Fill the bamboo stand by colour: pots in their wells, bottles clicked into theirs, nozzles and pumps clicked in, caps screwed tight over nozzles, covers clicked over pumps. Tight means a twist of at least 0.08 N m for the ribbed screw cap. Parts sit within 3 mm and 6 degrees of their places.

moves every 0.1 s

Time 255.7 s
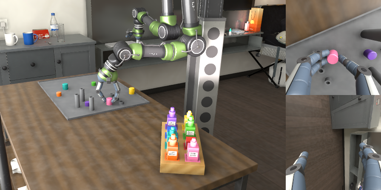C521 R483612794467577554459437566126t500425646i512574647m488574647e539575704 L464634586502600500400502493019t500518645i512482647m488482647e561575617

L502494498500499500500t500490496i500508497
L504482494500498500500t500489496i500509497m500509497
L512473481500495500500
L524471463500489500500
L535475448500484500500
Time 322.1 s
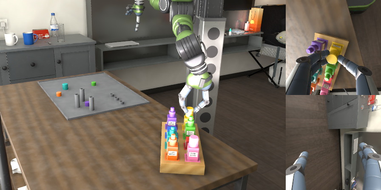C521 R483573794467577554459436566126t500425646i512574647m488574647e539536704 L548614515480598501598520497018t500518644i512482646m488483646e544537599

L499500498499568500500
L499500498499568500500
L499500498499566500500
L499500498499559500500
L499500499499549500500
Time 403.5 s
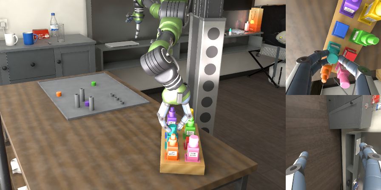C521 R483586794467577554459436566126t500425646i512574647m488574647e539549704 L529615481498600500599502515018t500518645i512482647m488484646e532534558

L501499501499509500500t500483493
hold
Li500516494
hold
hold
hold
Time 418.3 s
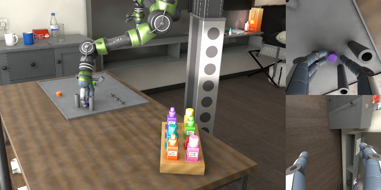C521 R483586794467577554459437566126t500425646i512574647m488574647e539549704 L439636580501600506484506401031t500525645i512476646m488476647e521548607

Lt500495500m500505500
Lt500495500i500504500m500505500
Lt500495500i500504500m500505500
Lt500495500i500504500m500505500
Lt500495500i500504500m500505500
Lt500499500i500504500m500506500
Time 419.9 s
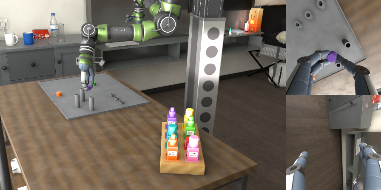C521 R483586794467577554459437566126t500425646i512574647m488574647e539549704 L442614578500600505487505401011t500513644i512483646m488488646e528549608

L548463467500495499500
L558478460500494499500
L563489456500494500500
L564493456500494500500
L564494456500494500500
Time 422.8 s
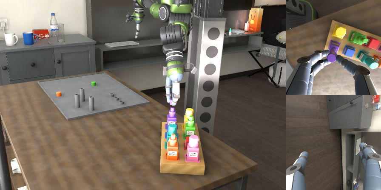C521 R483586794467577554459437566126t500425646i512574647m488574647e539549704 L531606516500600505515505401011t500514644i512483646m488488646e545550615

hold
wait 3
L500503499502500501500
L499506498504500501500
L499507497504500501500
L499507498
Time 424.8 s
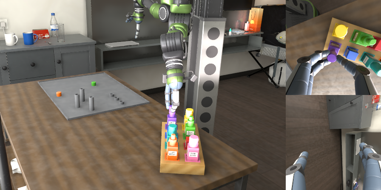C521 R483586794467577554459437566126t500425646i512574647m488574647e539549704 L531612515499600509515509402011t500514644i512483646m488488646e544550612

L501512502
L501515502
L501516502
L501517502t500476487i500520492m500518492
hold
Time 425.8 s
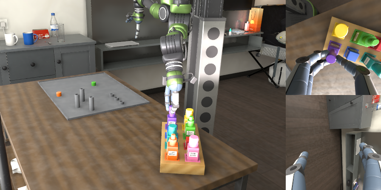C521 R483586794467577554459437566126t500425646i512574647m488574647e539549704 L530614515499600509515509402011t500512643i512481646m488488645e544551612

hold
Lt500480491i500521492m500516493
L501500501t500479490i500522492m500517493
Lt500484493i500518494m500513495
hold
Lt500487495i500515495m500510496
L501501500t500490497i500512496m500508497
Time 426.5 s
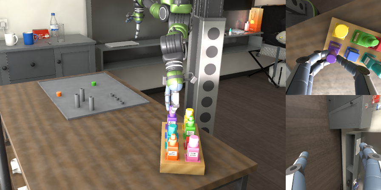C521 R483586794467577554459437566126t500425646i512574647m488574647e539549704 L531614515499600509515509402012t500513644i512481647m488487646e544551612

Lt500493498i500510497m500505498
Lt500495499i500507498m500503499
L500499501t500496500i500506499m500502500
L500496501t500497500i500505499m500501500
L500495501t500498500i500504499m500501500
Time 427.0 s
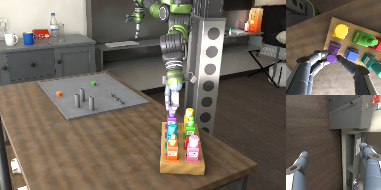C521 R483586794467577554459437566126t500425646i512574647m488574647e539549704 L530613515499600509515509402014t500515645i512481647m488486646e544551612

L501495500t500498499
L501495500t500498499i500503499m500500499
Lt500498499
Lt500498499
Li500502499m500501500
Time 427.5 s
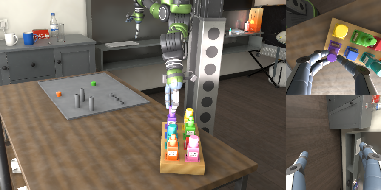C521 R483586794467577554459437566126t500425646i512574647m488574647e539549704 L531612515499600509515509402016t500516645i512480647m488485646e544551612

hold
Lt500499500m500501500
Li500501500
L501498501t500501500i500499500m500500499
L501497501t500502500i500498500m500498500
L500494501t500504500i500497500m500496500
L499485503t500505500i500496500m500495500
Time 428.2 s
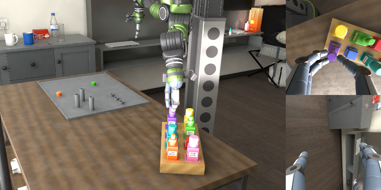C521 R483586794467577554459437566126t500425646i512574647m488574647e539549704 L531611515499600509515509402022t500519645i512477647m488482647e544550612

L494475508t500507500m500494500
L480473524500499500500i500499499
L465479541500498500500
L453492555
L449502560500498500500
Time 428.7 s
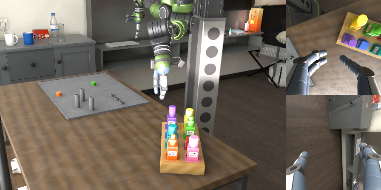C521 R483586794467577554459437566126t500425646i512574647m488574647e539549704 L518603529499600509517509402031t500525645i512476646m488477647e547550620

L448509562500498500500
L449511562500498500500
L449512563500498501500
L450513563500498501500
L450513564500498501500
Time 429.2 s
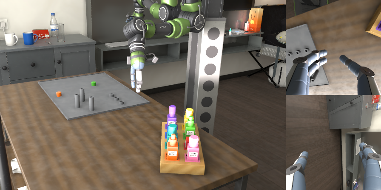C521 R483586794467577554459437566126t500425646i512574647m488574647e539549704 L495607557499600507520507402031t500525645i512476646m488477647e559548624

L451513565500498500500
L452512566501498500500
L452512566501498501500
L453512567501498501500
L454512568501498500500
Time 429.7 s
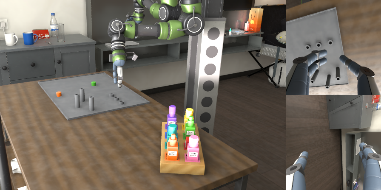C521 R483586794467577554459437566126t500425646i512574647m488574647e539549704 L474613586499600506523506403031t500525645i512476646m488477647e557550613

L455512569501498500500
L456512570501498500500
L458512571501498500500
L458511571500498500500
L459511571500498500500
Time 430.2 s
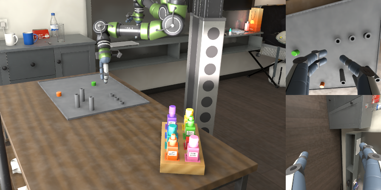C521 R483586794467577554459437566126t500425646i512574647m488574647e539549704 L455618616499600505526505403031t500525645i512476646m488477647e537550612

L460511571501498500500
L461512571501498500500
L463513569501498500500
L469517558
L477520544
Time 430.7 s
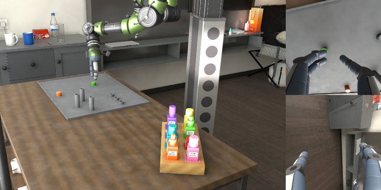C521 R483586795467577554459437566126t500425646i512574647m488574647e539549704 L438625645499600505528505404031t500525645i512476646m488477647e512544625

L487519526501499500500
L494514513
L499508503
hold
L501500499500500501500
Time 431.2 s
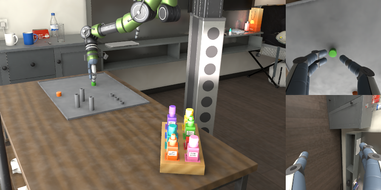C521 R483586794467577554459437566126t500425646i512574647m488574647e539549704 L436630650499600505529505404031t500525645i512476646m488477647e503539630

hold
hold
hold
hold
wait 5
L501503499
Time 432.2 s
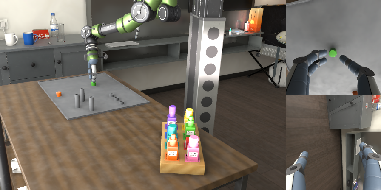C521 R483586795467577554459437566126t500425646i512574647m488574647e539549704 L436630650499600505529505404031t500525645i512476646m488477647e503539630

L502508500
L502512500
L502514500
L501512499
L501509499
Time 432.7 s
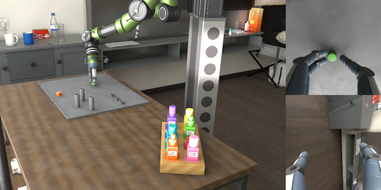C521 R483586795467577554459437566126t500425646i512574647m488574647e539549704 L436635650499600505529505404031t500525645i512476646m488477647e501537631

hold
hold
hold
Lt500496500i500504500m500504500
Lt500495500m500505500
Lt500495500i500504500m500505500
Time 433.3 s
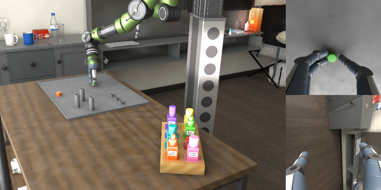C521 R483586795467577554459437566126t500425646i512574647m488574647e539549704 L436636650499600505529505404024t500521645i512479646m488480647e500537632

Lt500495500i500505500m500505500
Lt500495500m500505500
Lt500495500i500505500m500505500
Lt500500499i500502500m500502500
Lt500490496i500507498m500508497
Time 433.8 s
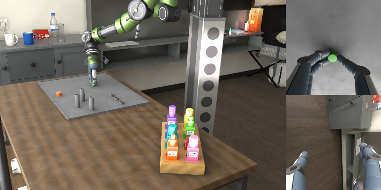C521 R483586795467577554459437566126t500425646i512574647m488574647e539549704 L436636650499600505529505404017t500517645i512483647m488484647e500537632

Lt500480490i500514494m500515493
Lt500474486i500520491m500521490
L501498499i500520491
L502487497t500477488
L505474492t500478489i500521491
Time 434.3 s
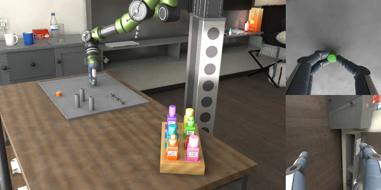C521 R483586795467577554459437566126t500425646i512574647m488574647e539549704 L436634650499600505529505404012t500514643i512483646m488485646e501538631

L514465476
L525464458
L535472442
L540480434
L542486431
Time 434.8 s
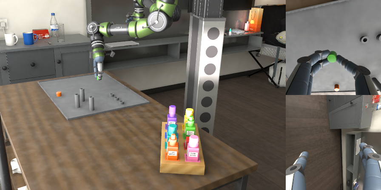C521 R483586794467577554459437566126t500425646i512574647m488574647e539549704 L448621630498600506529506404012t500514643i512483646m488485646e522548618

L542488430
L542489431
L543490432
L543490432
L544489433
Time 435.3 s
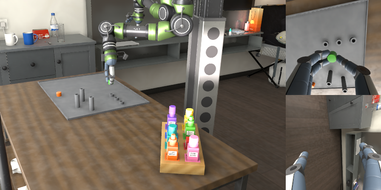C521 R483586794467577554459437566126t500425646i512574647m488574647e539549704 L466617599498600506529506404012t500514643i512483646m488485646e546550611

L544489433
L545489433
L546490434
L546490435
L547490435t500478490i500522490
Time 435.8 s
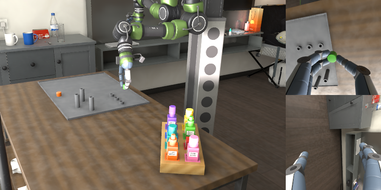C521 R483586794466577554459437566126t500425646i512574647m488574647e539549704 L486612571498600506529507404012t500514643i512483646m488485646e560549617

L548489435
L549489436
L549489436
L549490436
L550490436
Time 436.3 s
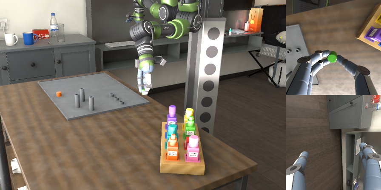C521 R483586794466577554459437566126t500425646i512574647m488574647e539549704 L507607543498600506529506404012t500514644i512484646m488486646e556549625

L551490437
L551489437
L552489438
L553490438
L553490438
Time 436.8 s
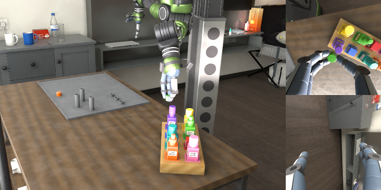C521 R483586794467577554459437566126t500425646i512574647m488574647e539549704 L530603516498600506529506404012t500514644i512484646m488486646e545550616

L551492440
L544498449
L535506460
L522511476
L511511488
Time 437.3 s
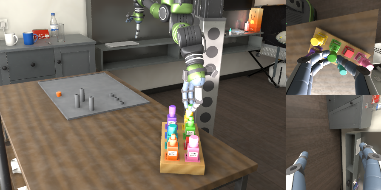C521 R483586794466577554459436566126t500425646i512574647m488574647e539549704 L546604497498600506529506404012t500514644i512484646m488486646e543550598

L504508497
hold
hold
hold
hold
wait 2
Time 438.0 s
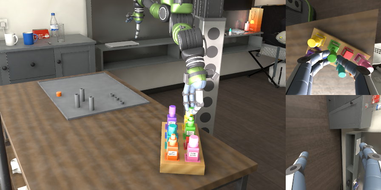C521 R483586794467577554459436566126t500425646i512574647m488574647e539549704 L546606497499600505529505404012t500514644i512484646m488486646e544550597

L500499502
hold
hold
hold
hold
Lt500479490i500522489
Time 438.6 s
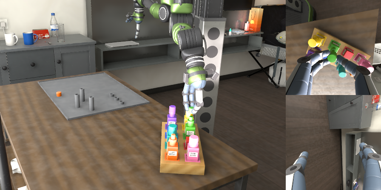C521 R483586794467577554459436566126t500425646i512574647m488574647e539549704 L546605497499600505529505404012t500514644i512484646m488486646e544550597

hold
hold
L500503499502500500500
L499506498504500500500
L499508498504500500500
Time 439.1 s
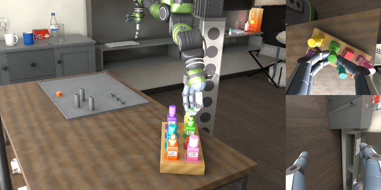C521 R483586794467577554459437566126t500425646i512574647m488574647e539549704 L546607497499600508529508405012t500514644i512484646m488486646e543549596

L499508499
L500508501
L500508501
L501508501
L501508501
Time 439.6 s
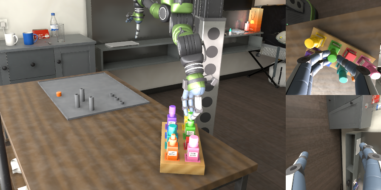C521 R483586794467577554459437566126t500425646i512574647m488574647e539549704 L546611497499600509529509405012t500514644i512484646m488486646e543549594

L501506500
hold
hold
hold
L500502501
L500505501
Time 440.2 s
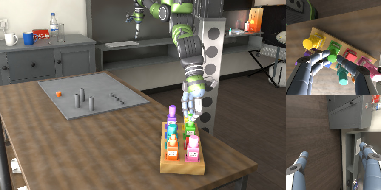C521 R483586794467577554459437566126t500425646i512574647m488574647e539549704 L546612497499600509529509405012t500514644i512484646m488486646e543549594

L500509502
L501512502
L501515503
L501517503
L501517504t500477488i500519493
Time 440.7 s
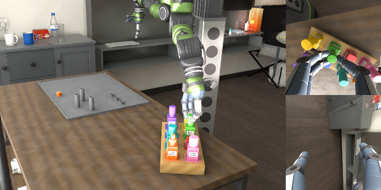C521 R483586795467577554459437566126t500425646i512574647m488574647e539549704 L546614497499600508529508405011t500514644i512484645m488487645e543549594

L501514503
L501510503
L501506502
L501503502
L501500501
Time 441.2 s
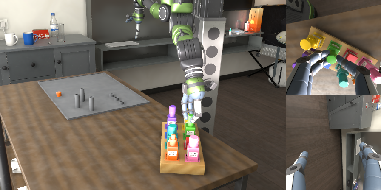C521 R483586794467577554459437566126t500425646i512574647m488574647e539549704 L546614497499600509529509405011t500513643i512482646m488487645e543549594

L501500501
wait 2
Lt500480491i500519493m500517493
Lt500486494i500515495m500512495
Lt500491497i500510497m500508498
Lt500494499i500508498m500505499
L501499501t500496499i500506498m500504499
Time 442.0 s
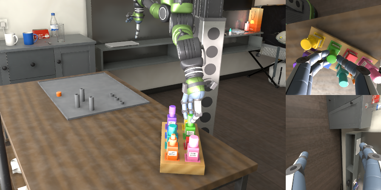C521 R483586794467577554459437566126t500425646i512574647m488574647e539549704 L546614497499600509529509405013t500514644i512482646m488486646e543549594

L501497501t500497500i500505499m500503499
L501495501t500498500i500504500m500502500
L501495501t500499500i500503500m500501500
L501495501i500502499
hold
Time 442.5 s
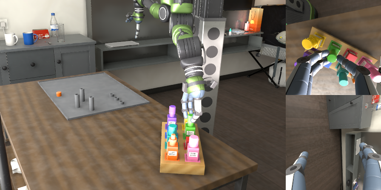C521 R483586794467577554459436566126t500425646i512574647m488574647e539549704 L546613497499600509529509405016t500516645i512481647m488485647e543549594

Lt500499500i500502499m500501500
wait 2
Lt500499500i500501500m500501500
L501498500
L501497500t500501500i500499500m500499500
L500494501t500502500i500498500m500498500
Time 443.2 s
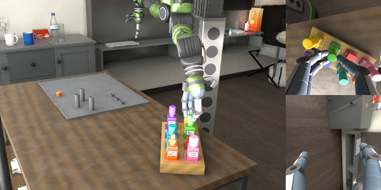C521 R483586794467577554459436566126t500425646i512574647m488574647e539549704 L546612497499600509529509405017t500517646i512480647m488484648e543549594

L498484503t500504500i500497500m500497500
L493474507500502500500t500505500i500496500m500496500
L477472519500507500500t500506499i500496499m500494499
L460477532500513500500t500504500i500498499
L446488543500518500500
